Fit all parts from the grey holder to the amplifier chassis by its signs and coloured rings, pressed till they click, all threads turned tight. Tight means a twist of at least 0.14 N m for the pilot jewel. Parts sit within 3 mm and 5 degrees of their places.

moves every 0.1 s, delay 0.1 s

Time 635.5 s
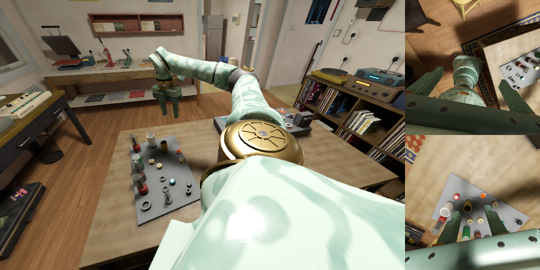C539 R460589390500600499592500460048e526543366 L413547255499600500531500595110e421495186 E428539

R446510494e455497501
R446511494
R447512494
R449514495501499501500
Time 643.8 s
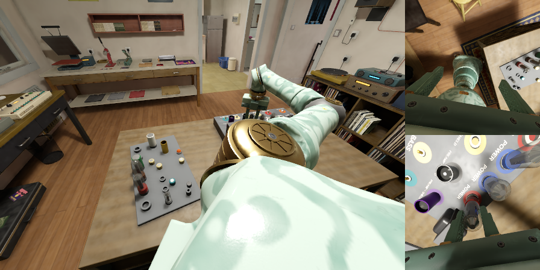C539 R561605404500600500592500462030e579555337 L413546255499600501531500595110e421495186 E428539

R499503502
hold
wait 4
R500501501
hold
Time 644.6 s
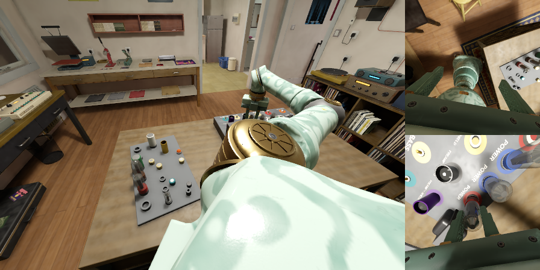C539 R561606404500600500592500462030e579555337 L413546255499600500531500595110e421495186 E428539

hold
hold
R500506502
R500511502
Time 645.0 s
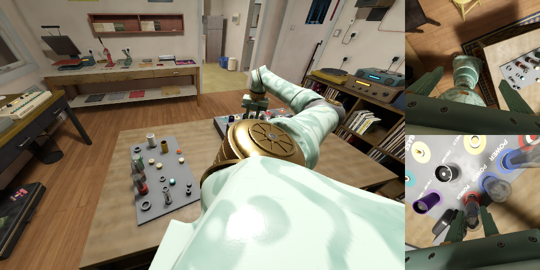C539 R561607404500600500592500462030e579555336 L413546255499600500531500595110e422495186 E428539

R500513502
R500513502
R500514502
hold
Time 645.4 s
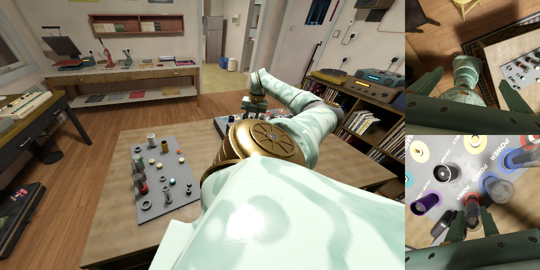C539 R561608405500600500592500462031e579556338 L413547255499600501531500595110e422495187 E428539

hold
hold
R501509501
R501505501
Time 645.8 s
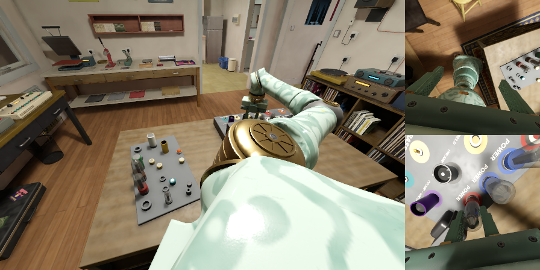C539 R561608405500600501592500462030e579556337 L413547255499600501531500595110e422495187 E428539

R501502501
R500500501
hold
hold
R500500501499500500515
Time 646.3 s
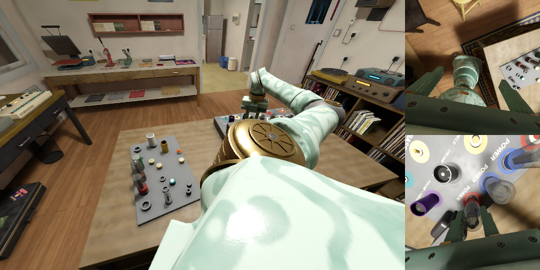C539 R561608404500600500592500462030e580556336 L413546255499600500531500595110e422495186 E428539

hold
hold
hold
hold
hold
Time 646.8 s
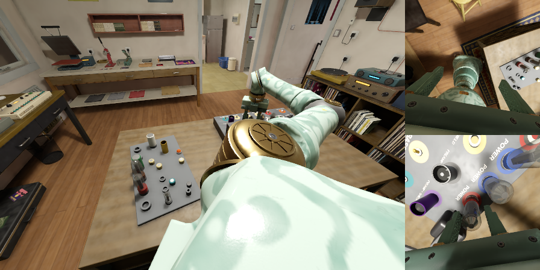C539 R561607404500600500592500462045e579555336 L413546255499600501531500595110e421495186 E428539

R499496502
R499485502
R498472502e504488497
R495461501e504482497
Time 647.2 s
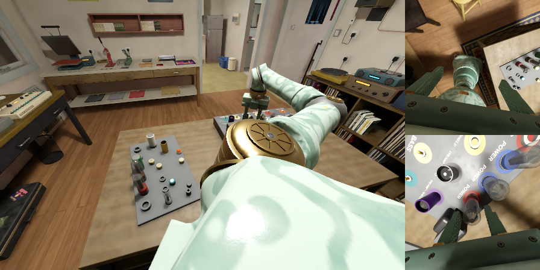C539 R561602404500600500592500462045e580553337 L413546255499600500531500595110e421495186 E428539

R488460500
R479468500
R468482499
R456497498
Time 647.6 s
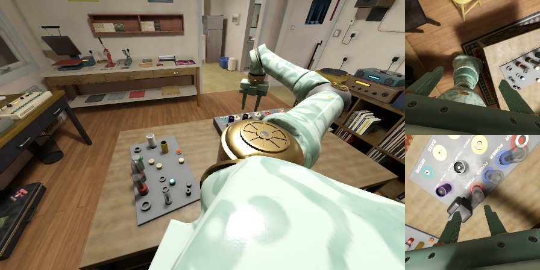C539 R554587403500600500592500462045e579545339 L413547255499600500531500595110e421495186 E428539

R449506497e490508511
R447508496
R447508497500499501500
R447508497
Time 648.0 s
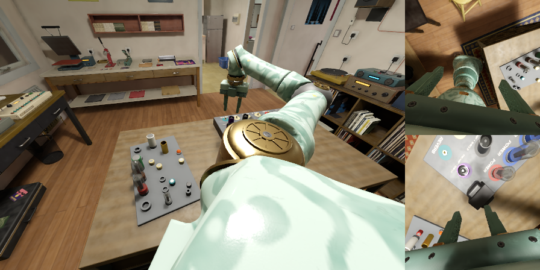C539 R529589401500600500593500462045e571548347 L413547255499600500531500595110e421495186 E428539

R447508497e481507516
R447508496500499500500e477505517
R447507497500499500504e476500517
R447508497e473498515
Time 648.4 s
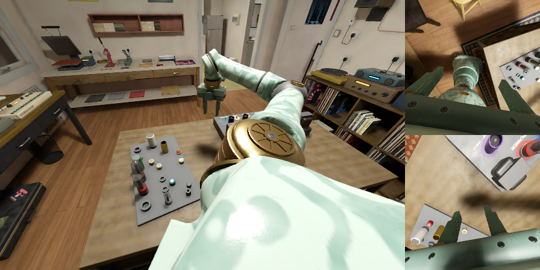C539 R509591399500600500593500463045e563549353 L413547255499600500531500595110e421495186 E428539

R447508496e471497516
R447508496
R447509497500499501500
R447510497
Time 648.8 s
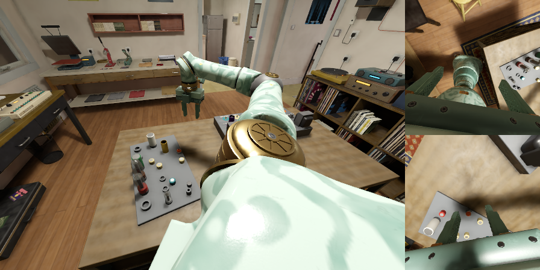C539 R483593396500600500593500464049e544545362 L413546255499600500531500595110e422494186 E428539

R447510497500499500500e462489510
R448511497500499500500e460489509
R448513497e458491506
R448515497e455494503
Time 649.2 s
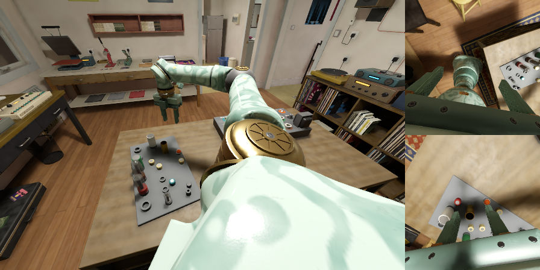C539 R462598395500600500594500465049e529543366 L413547255499600500531500595110e421495186 E428539

R449516497e455497500
R453520497500499501500e458500497
R463522498e466504496
R477522500
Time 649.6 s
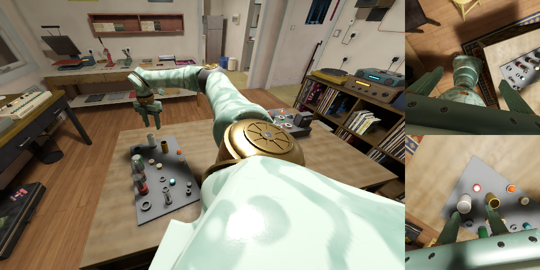C539 R440607392500600500594500466049e504543365 L413547255499600501531500595110e422495186 E428539

R488519502
R495512503
hold
hold
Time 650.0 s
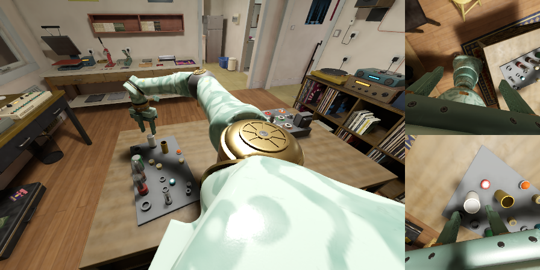C539 R437612392500600500594500466049e501545365 L413547255499600500531500595110e421495186 E428539

hold
R500509504
R500516505
R499521504
R498524502
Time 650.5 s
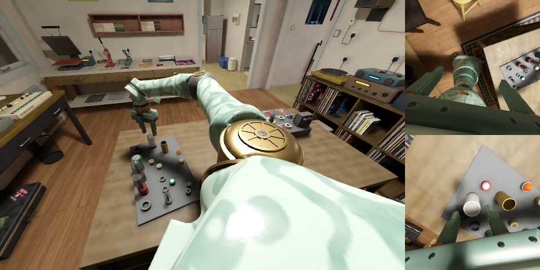C539 R437616393499600500594501466049e500547364 L413547255499600501531500595110e421495186 E428539

R498521501
R499516501
R499511502
hold
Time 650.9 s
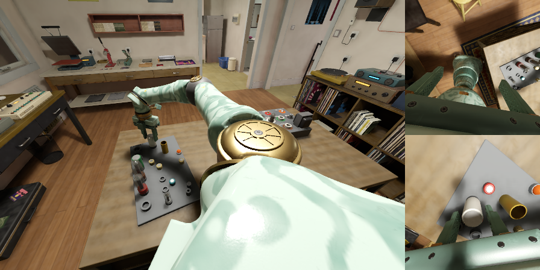C539 R437624393500600500594500466049e498550364 L413547255499600501531500595110e421495186 E428539

hold
R499502502500500500460
R499502502500500500460
R499502502500500500465
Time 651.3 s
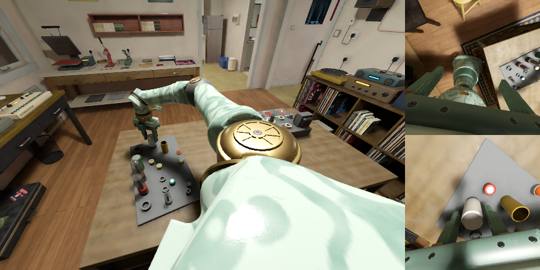C539 R437624393499600500594501466035e498550364 L413547255499600501531500595110e421495186 E428539

hold
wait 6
R499491503
R501478503
R509466505
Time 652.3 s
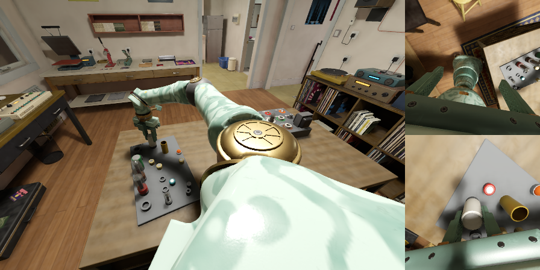C539 R437622393499600500594501466035e499549364 L413547255499600500531500595110e421495186 E428539

R518458507
R527457509
R533460511
R535464512
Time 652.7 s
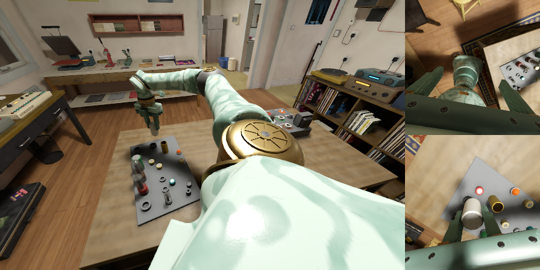C539 R446603396499600501594501466035e513541366 L413547255499600500531500595110e421495186 E428539

R534469511
R530480510
R523491508
R513495506
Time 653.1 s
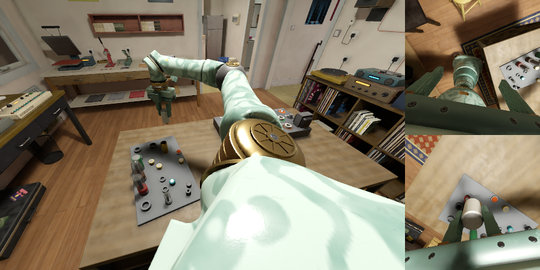C539 R461591399499600500594501466035e525541366 L413547255499600501531500595110e421495186 E428539

R505495504
R500497502
hold
R499501502
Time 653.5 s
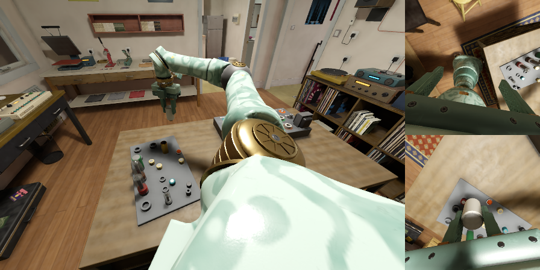C539 R463589400499600500594501466035e526540366 L413547255499600500531500595110e421495186 E428539

hold
hold
B496498501
B490494504
B483489507
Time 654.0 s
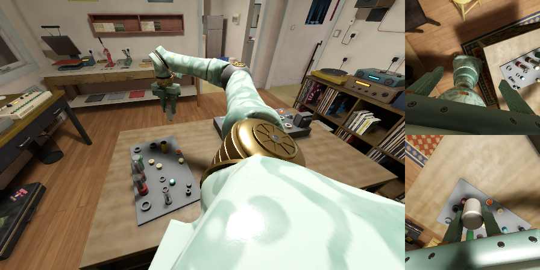C539 R464589400499600500594501466035e527540367 L413547255500600501531500595110e423495186 E428539

B476485509
B470482510
B467479512
B464477513
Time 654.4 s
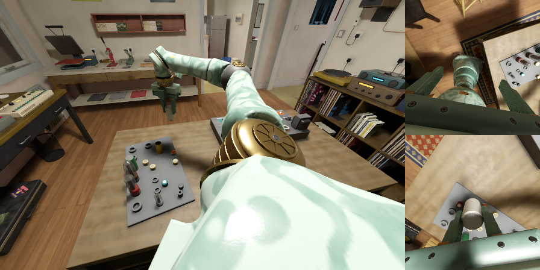C539 R464589400499600500594501466035e527540367 L413547255499600501531500595110e424495186 E428539

B463477514
B463477514
B465478513
B468480512
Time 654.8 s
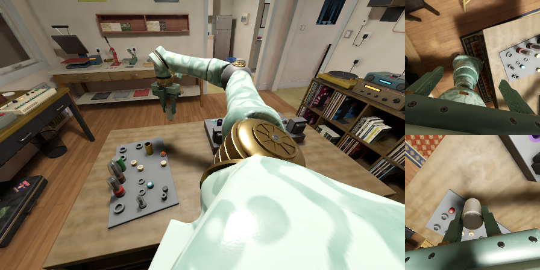C539 R463589400499600500594501466035e526540366 L413547255499600500531500595110e421495186 E428539

B472483510
B477486508
B484490506
B491494503
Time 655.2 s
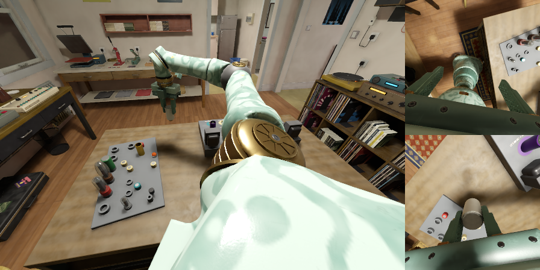C539 R463589400499600500594501466035e525540366 L413547255499600500531500595110e422495186 E428539

hold
hold
hold
hold
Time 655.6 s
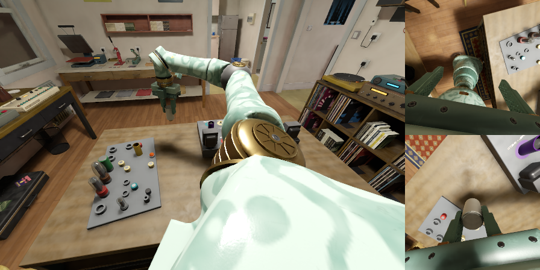C539 R464589400499600500594501466035e526540366 L413547255499600500531500595110e422495186 E428539

hold
hold
hold
R510501503
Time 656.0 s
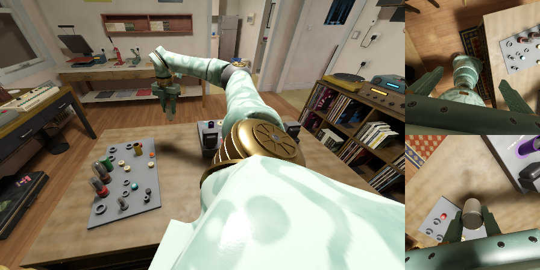C539 R463589400499600500594501466035e526540366 L413547255499600500531500595110e421495186 E428539

R523502505
R536502507
R545502508
R549502508500501500500
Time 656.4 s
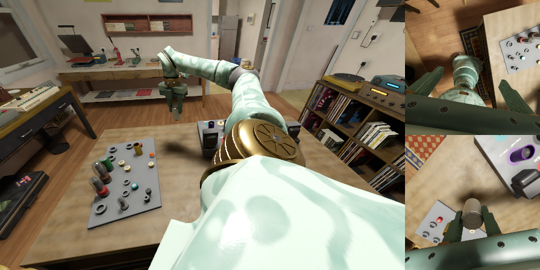C539 R476589402499600500594501466035e538544364 L413547255499600500531500595110e421495186 E428539

R551503509500501499500
R552503509499501499500
R552503509e534511484
R552503509
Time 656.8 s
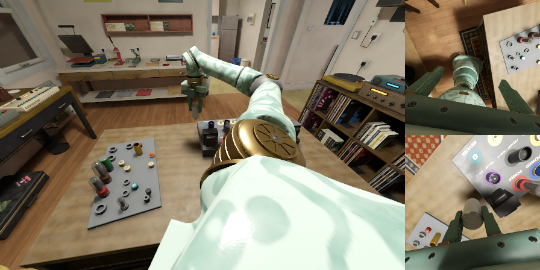C539 R499589405499600500593501464035e553549358 L413547255499600501531500595110e421495186 E428539

R552503508500501499500
R552503508
R551503509
R551503509500501499500
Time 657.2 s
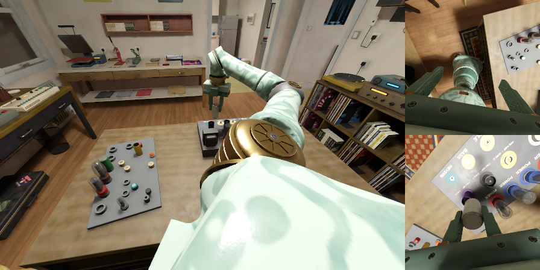C539 R523590407499600500593501464035e565550351 L413547255499600501531500595110e421495186 E428539

R552504509
R552505509
R552506509500501500500
R552508509e514501487
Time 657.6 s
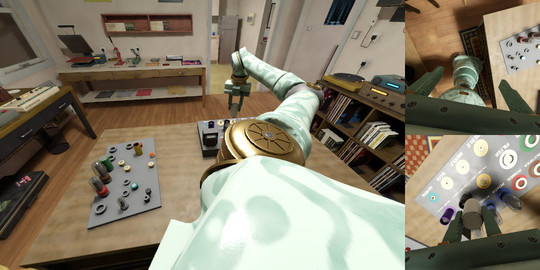C539 R546591410500600500593501463035e572548345 L413547255499600501531500595110e421495186 E428539

R551509509e511501490
R548512509e508501493
R544516508500501499500
R530519506
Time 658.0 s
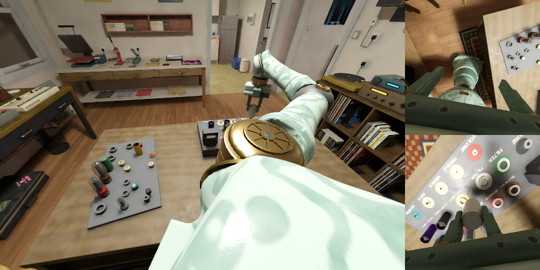C539 R569596413499600500592501462035e574549344 L413547255499600501531500595110e421495186 E428539

R517519505
R507514504
R501507503
R499503502
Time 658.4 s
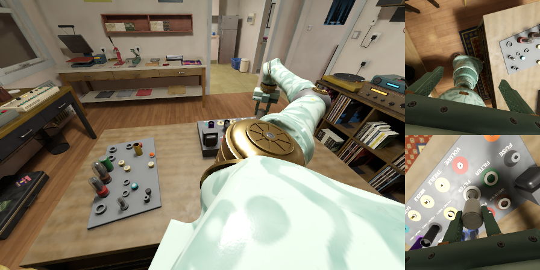C539 R576602414500600500592500461035e573551344 L413547255499600500531500595110e421495186 E428539

hold
hold
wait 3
R500501503
hold
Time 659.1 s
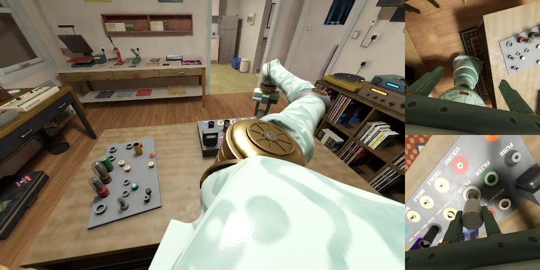C539 R576602414500600500592500461035e573551344 L413547255499600500531500595110e421495186 E428539

hold
hold
R502508505
R503515508
R502517507
